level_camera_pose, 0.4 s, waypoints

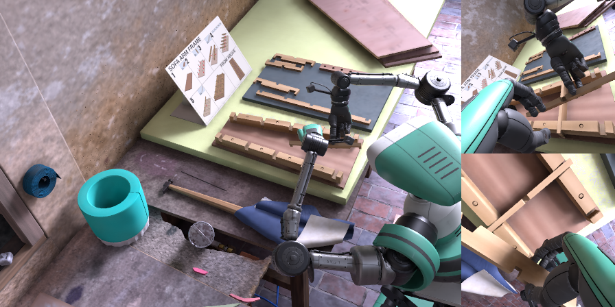R 214 1257 1240, -18 50 -85, 16 86 48, 31, tips 15 24 124, 24 70 126, 6 69 125, -10 42 56, -22 42 51. L 141 1183 1156, 4 97 26, 0 26 -97, 25, tips 15 -27 124, 24 -67 126, 6 -67 125, -10 -41 66, -22 -39 59. Base. Camera 1445, -9 71 70, 99 12 0
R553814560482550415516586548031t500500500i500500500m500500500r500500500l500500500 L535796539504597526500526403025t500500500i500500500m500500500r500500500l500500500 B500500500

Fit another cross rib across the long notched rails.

R550811540484527405505596527016t501516496i499491498m499492497l501499501 L536800537506596526488526404025i500501500
